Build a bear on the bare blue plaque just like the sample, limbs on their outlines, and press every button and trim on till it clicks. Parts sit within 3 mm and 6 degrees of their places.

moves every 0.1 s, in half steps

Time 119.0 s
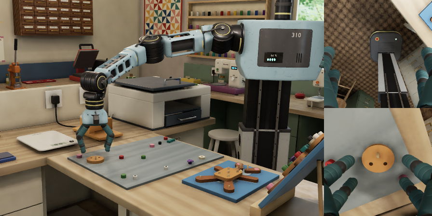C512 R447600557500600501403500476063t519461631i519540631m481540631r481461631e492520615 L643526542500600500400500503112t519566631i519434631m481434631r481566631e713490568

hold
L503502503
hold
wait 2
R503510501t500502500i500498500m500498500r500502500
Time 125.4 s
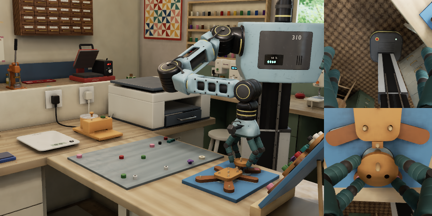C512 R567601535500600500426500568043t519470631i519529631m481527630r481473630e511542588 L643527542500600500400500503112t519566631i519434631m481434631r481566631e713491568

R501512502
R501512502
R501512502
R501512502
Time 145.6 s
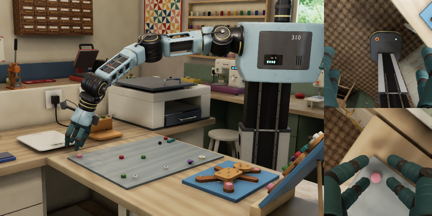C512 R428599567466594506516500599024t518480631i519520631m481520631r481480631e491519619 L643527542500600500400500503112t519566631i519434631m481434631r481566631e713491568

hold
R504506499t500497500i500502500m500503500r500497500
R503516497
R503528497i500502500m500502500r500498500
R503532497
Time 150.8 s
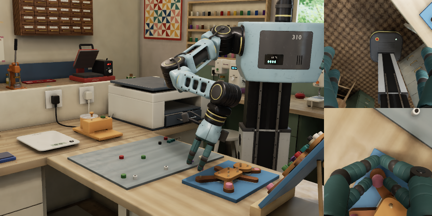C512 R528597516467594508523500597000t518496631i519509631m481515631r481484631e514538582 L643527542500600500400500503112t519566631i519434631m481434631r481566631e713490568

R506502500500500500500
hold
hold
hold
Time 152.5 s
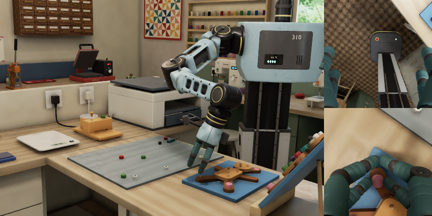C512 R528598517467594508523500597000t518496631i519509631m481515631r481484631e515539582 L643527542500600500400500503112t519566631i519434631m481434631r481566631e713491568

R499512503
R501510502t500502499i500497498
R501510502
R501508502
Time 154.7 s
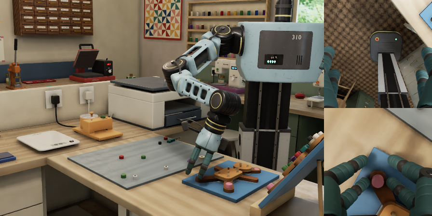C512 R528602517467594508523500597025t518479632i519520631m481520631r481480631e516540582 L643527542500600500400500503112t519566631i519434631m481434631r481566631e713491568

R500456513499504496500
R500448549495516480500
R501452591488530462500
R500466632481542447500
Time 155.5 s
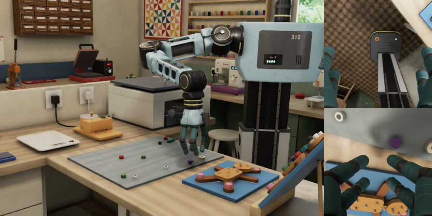C512 R529596546507599493554502584024t518480631i519520631m481520631r481480631e493525614 L643526543500600500400500503112t519566631i519434631m481434631r481566631e713491568

R507528561492518477500
R505522532
hold
hold
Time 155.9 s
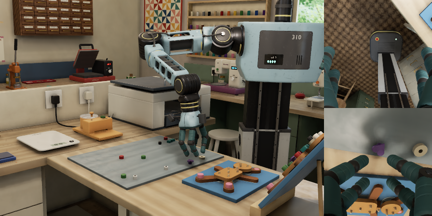C512 R530599551514599490558500581024t518480631i519520631m481520631r481480631e491517621 L643527542500600501400500503112t519566631i519434631m481434631r481566631e713491568

hold
R501500504
hold
hold
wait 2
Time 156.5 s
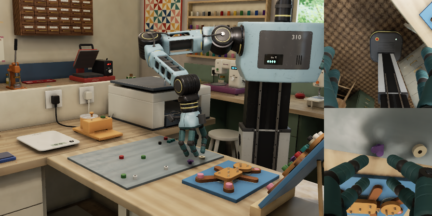C512 R530599552514599490558500581024t518480631i519520631m481520631r481480631e491517621 L643527542500600500400500503112t519566631i519434631m481434631r481566631e713491568

R503500501
hold
hold
R503498501
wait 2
R503508501t500496500i500504500m500503500r500497500
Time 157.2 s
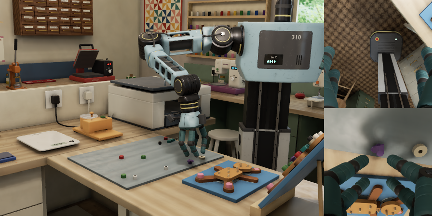C512 R530599551514599490558500581024t518480632i519520631m481520631r481479631e491517621 L643527542500600500400500503112t519566631i519434631m481434631r481566631e713491568

R503520501498502501500
R503530501
R501534502
R501530502500502500500
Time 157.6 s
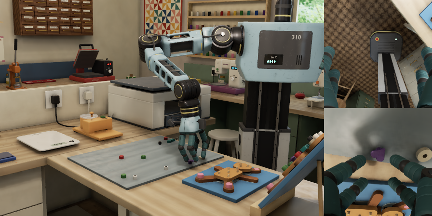C512 R530604551514598490559500581031t518476632i519524631m481523631r481477631e491520620 L643527542500600500400500503112t519566631i519434631m481434631r481566631e713491568

R501524502
R503514501
hold
hold
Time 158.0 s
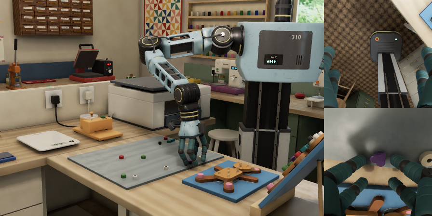C512 R530607551514598490560500580031t518476632i519524631m481523631r481477631e491521620 L643527542500600500400500503112t519566631i519434631m481434631r481566631e713491568

hold
hold
hold
R499498504
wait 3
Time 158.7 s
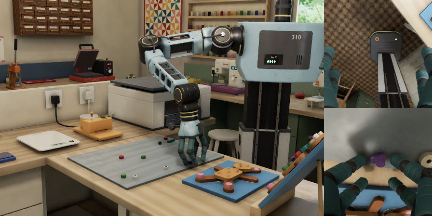C512 R530607551514598490560500580031t518476632i519524631m481523631r481477631e491521620 L643527542500600500400500503112t519566631i519434631m481434631r481566631e713491568

hold
Rt500513500i500488500m500489500r500512500
hold
Rt500504499i500496499m500496500r500504500
Rt500504498i500493497m500494498r500506498
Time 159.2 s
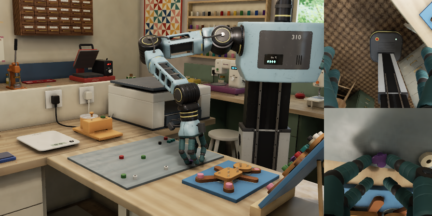C512 R530606551514598490560500580017t518485632i519518632m481515631r481486631e491521620 L643527542500600500400500503112t519566631i519434631m481434631r481566631e713491568

R503500501t500506496i500488495m500492496r500507496
Rm500492497
Rt500507498m500494498r500506498
hold
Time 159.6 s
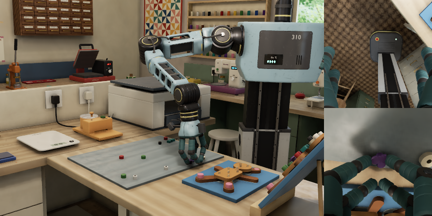C512 R530607551514598490560500580016t518485630i519517631m481508628r481492628e491521620 L643527542500600500400500503112t519566631i519434631m481434631r481566631e713491568

hold
Rr500501500
hold
hold
R501478502
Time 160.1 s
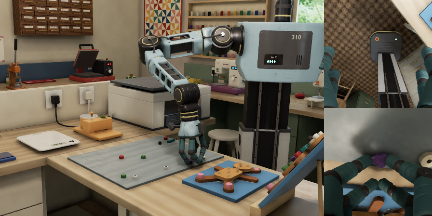C512 R530607551514598490560500580016t518485631i519517631m481507628r481493628e491521620 L643527542500600500400500503112t519566631i519434631m481434631r481566631e713491568

R503456501498496501500
R510430492498478501500
R520420484500456500500
R527430475500434500500
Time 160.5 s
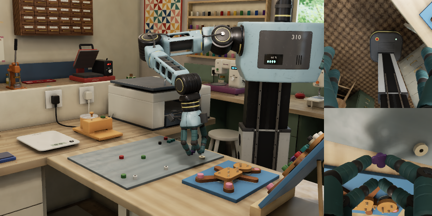C512 R531597550515598491548501588016t518485631i519517631m481507628r481493628e491518620 L643526542500600500400500503112t519566631i519434631m481434631r481566631e713491568

R532448470500420500500
R535470466500412500500
R536482464500408500500e523556441
R539490465500406500500e528552435
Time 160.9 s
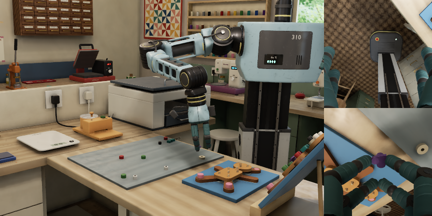C512 R536592544517598499503500600016t518485631i519517631m481507628r481493628e493525614 L643527542500600500400500503112t519566631i519434631m481434631r481566631e713491568

R539494465500406500500
R539498465500406500500
R539500465498406501500
R537500466498406501500
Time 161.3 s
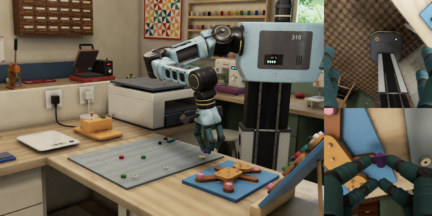C512 R542591539516598508453500588016t518485631i519517631m481507628r481493628e498532604 L643527542500600500400500503112t519566631i519434631m481434631r481566631e713491568

R537500466498406501500
R537500466500406500500
R539502465500406500500
R537502468498408501500
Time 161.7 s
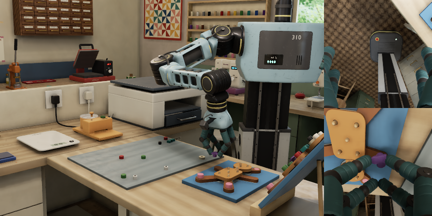C512 R548592533510598515415500553016t518485631i519517631m481507628r481493628e505537593 L643527542500600500400500503112t519566631i519434631m481434631r481566631e713491568

R535504468498412501500
R532506472498422501500
R529508475498432501500
R523512481498448501500
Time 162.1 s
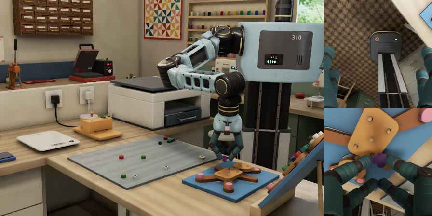C512 R552593528502599517401500514016t518485631i519517631m481507628r481493628e511538585 L643527542500600500400500503112t519566631i519434631m481434631r481566631e713491568

R518514485498464501500
R512512492500480500500
hold
hold
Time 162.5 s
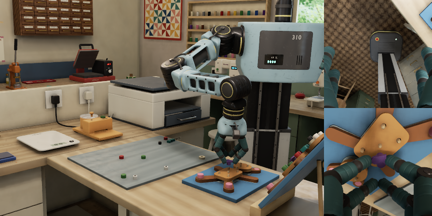C512 R554595526500598517400500502016t518485631i519517631m481507628r481493628e514538582 L643527542500600500400500503112t519566631i519434631m481434631r481566631e713491568

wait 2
R501500502
R502504499500502500500
R501508496500504500500
R502510495498506501500
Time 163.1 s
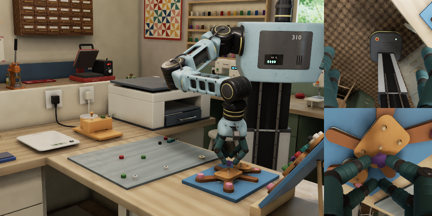C512 R554596525501598517400500503016t518485631i519517631m481507628r481493628e515539582 L643527542500600500400500503112t519566631i519434631m481434631r481566631e713491568

R501512496
R501512497
R500512500500502500500
R501510502
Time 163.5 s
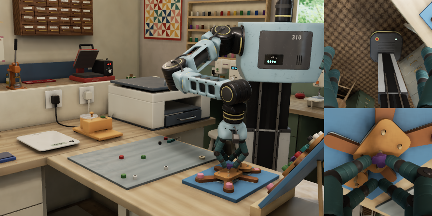C512 R554598525501599517400500505016t518485631i519517631m481507628r481493628e515539582 L643527542500600500400500503112t519566631i519434631m481434631r481566631e713491568

R501508502
R501508502
R501508502
R501508502
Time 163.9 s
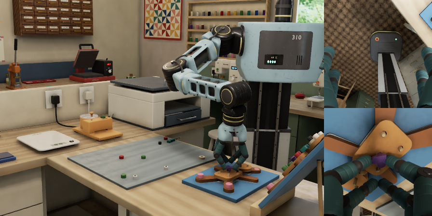C512 R554599525501599517400500505016t518485631i519517631m481507628r481493628e516540582 L643527542500600500400500503112t519566631i519434631m481434631r481566631e713491568

R501506502
hold
hold
hold
hold
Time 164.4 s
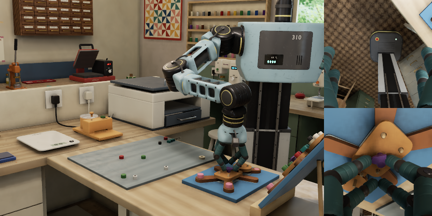C512 R554600525501599517400500505016t518485631i519517631m481507628r481493628e516540582 L643527542500600500400500503112t519566631i519434631m481434631r481566631e713491568

Rt500503499i500495499
Rt500499500i500499500m500499500r500499500
Rt500498500i500502500m500502500r500498500
Rt500496500i500504500m500505500r500495500
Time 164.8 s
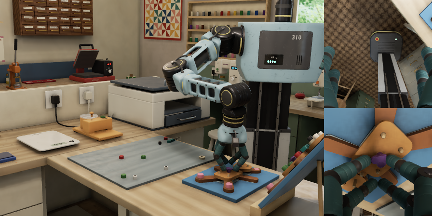C512 R554600525501599517400500505019t518483631i519518631m481508628r481492628e516540582 L643527542500600500400500503112t519566631i519434631m481434631r481566631e713491568

Rt500496499
Rt500497500m500505501r500495501
Ri500500499m500506502r500494502
Ri500500499m500507502r500493502
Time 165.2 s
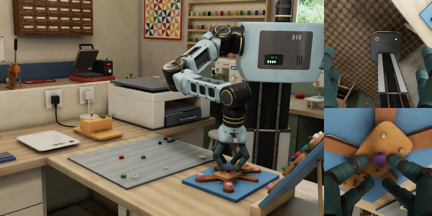C512 R554600525501599517400500505025t518479631i519521631m481514629r481486629e516540582 L643527542500600500400500503112t519566631i519434631m481434631r481566631e713491568

R499488504i500499500m500506502r500494502
R494470506498502501500i500500501m500505501r500495501
R473458520498512501500m500503501r500497501
R438458546496526501500
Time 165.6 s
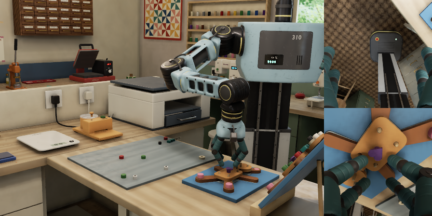C512 R552596526501599516400500508025t518479631i519520631m481520631r481480631e514539583 L643527542500600500400500503112t519566631i519434631m481434631r481566631e713491568

R401468569494540502500
R376480587490550501500
R362488596491556503500
R358492602491558503500
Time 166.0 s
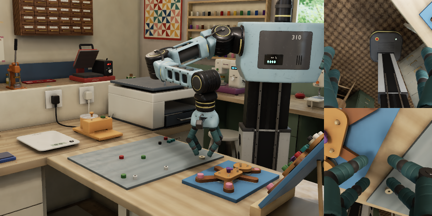C512 R533593539504599510406500534025t518479631i519521632m481520631r481480631e500533599 L643526542500600500400500503112t519566631i519434631m481434631r481566631e713491568

R356494602491560505500
R358496602491560505500
R360500601492560507500
R363504598492558507500
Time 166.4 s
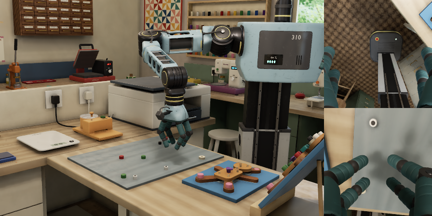C512 R511593555503600504422500562025t518479631i519520632m481520631r481480631e491515621 L643527542500600500400500503112t519566631i519434631m481434631r481566631e713491568

R373512590493554509500
R388522578494544506500
R414530562496534506500
R443536542
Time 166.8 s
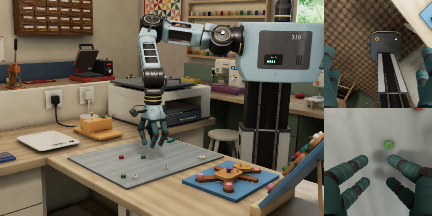C512 R494597567501600500439501579025t518479631i519520632m481520631r481480631e491501631 L643526542500600500400500503112t519566631i519434631m481434631r481566631e713491568

R469530526
R486518514501504502500
hold
hold
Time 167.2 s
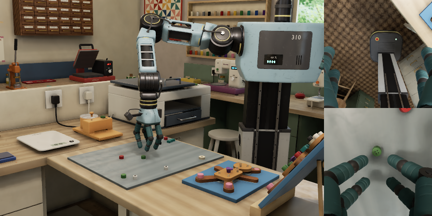C512 R491600569500600500441500581025t518479631i519520632m481520631r481480631e491501632 L643527542500600500400500503112t519566631i519434631m481434631r481566631e713491568

hold
hold
R502510499t500499500i500501499m500501500r500499500
R502522499
R502532499
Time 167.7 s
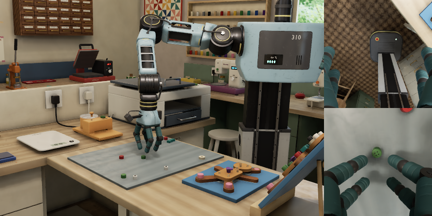C512 R491602569500600500441500581026t518479631i519521631m481521631r481479631e491502631 L643527542500600500400500503112t519566631i519434631m481434631r481566631e713491568

R504536499
R504532501
R503524501
R503514501
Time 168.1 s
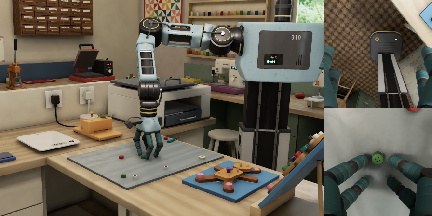C512 R491607568500600500441500581027t518479631i519521631m481521631r481479631e490505629 L643527542500600500400500503112t519566631i519434631m481434631r481566631e713491568

hold
hold
hold
hold
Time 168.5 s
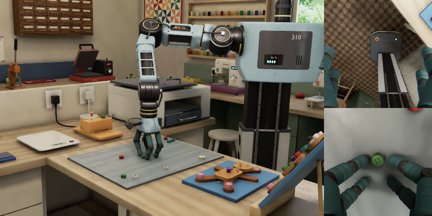C512 R491608568500600500441500581027t518479631i519521631m481521631r481479631e490506629 L643527542500600500400500503112t519566631i519434631m481434631r481566631e713491568

hold
Rt501502500i500499500m500498500r500502500
Rt500505500i500496500m500495500r500505500
hold
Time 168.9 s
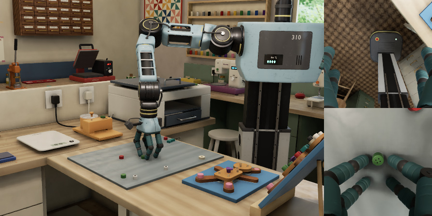C512 R491608568500600500441500581022t519481631i519520631m481518631r481482631e490506629 L643527542500600500400500503112t519566631i519434631m481434631r481566631e713491568

R501498502500502500500t500505500i500496500m500495500r500505500
Rt500505500i500496500m500495500r500505500
Rt500505500i500496500m500495500r500505500
Rt500505500i500496500m500495500r500505500
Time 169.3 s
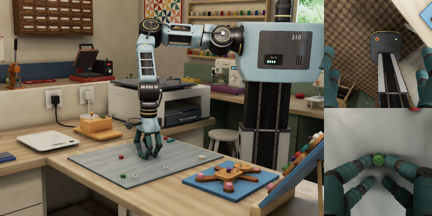C512 R491608568500600500442500581013t518486631i519516631m481513631r481487631e490506629 L643527542500600500400500503112t519566631i519434631m481434631r481566631e713491568

Rt500505500i500496500m500495500r500505500
Rt500500499i500501500m500495500r500505500
Rt500500499m500495500r500505500
Rm500495500r500505500
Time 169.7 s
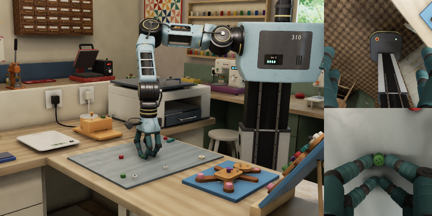C512 R491608568500600500442500581014t518487631i519517631m481508631r481492631e490506629 L643527542500600500400500503112t519566631i519434631m481434631r481566631e713491568

Rt500503499i500497499m500498499r500502499
Rt500506498i500491497m500494497r500506497
Rt500509497i500487495m500490494r500510494
hold
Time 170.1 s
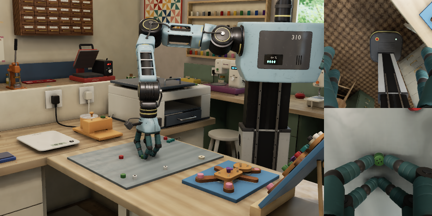C512 R491608568500600500442500582010t518488631i519515631m481506630r481494630e490506629 L643527542500600500400500503112t519566631i519434631m481434631r481566631e713491568

Ri500488496
hold
Rm500492496
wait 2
R503478501
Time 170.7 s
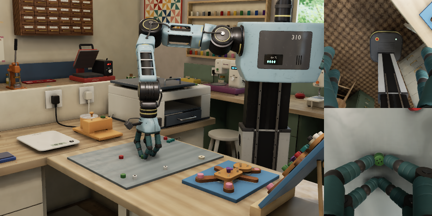C512 R491608568500600500442500582010t518489630i519515631m481506630r481494630e490506629 L643527542500600500400500503112t519566631i519434631m481434631r481566631e713491568

R508454497500504500500
R527428480500516500500
R551416458500534500500
R581426431500556500500
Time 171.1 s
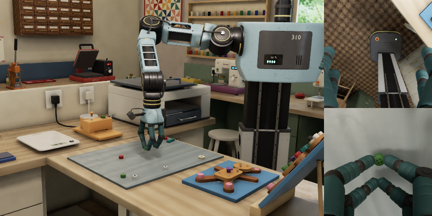C512 R495597564500600500451500587010t518489630i519515631m481506630r481494630e491503630 L643526542500600500400500503112t519566631i519434631m481434631r481566631e713491568

R603446408500574500500
R619468394500588500500
R625482387500594500500
R629492384498596501500e531616385
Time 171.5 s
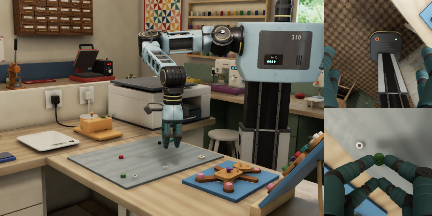C512 R513592547500600501495499600010t518489630i519515631m481506630r481494630e491516620 L643527542500600500400500503112t519566631i519434631m481434631r481566631e713491568

R631496385498596501500e549610376
R633498385498596501500
R632500387498596501500
R630502388498596501500
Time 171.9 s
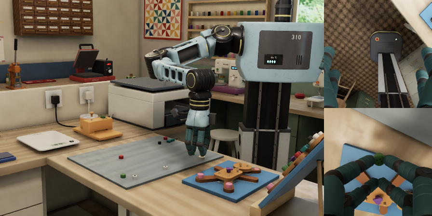C512 R533592528500600500546500589010t518489630i519515631m481506630r481494630e499533601 L643527542500600500400500503112t519566631i519434631m481434631r481566631e713491568

R625506392498592501500
R614510402498582501500
R596514419498568501500
R572516440498548501500
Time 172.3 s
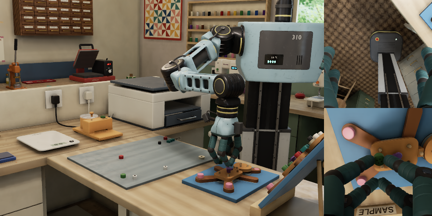C512 R550594513500600501579500561010t518489630i519515631m481506630r481494630e515540583 L643527542500600500400500503112t519566631i519434631m481434631r481566631e713490568

R550518461498530501500
R526514478
R512510492
hold
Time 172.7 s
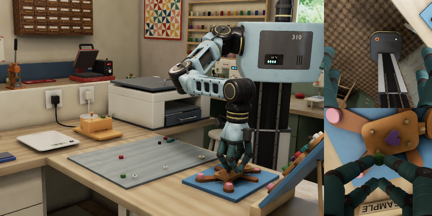C512 R555596508500600501585500553010t518489630i519515631m481506630r481494630e522542578 L643527542500600500400500503112t519566631i519434631m481434631r481566631e713490568

hold
hold
R501498502
hold
hold
hold
R499498503
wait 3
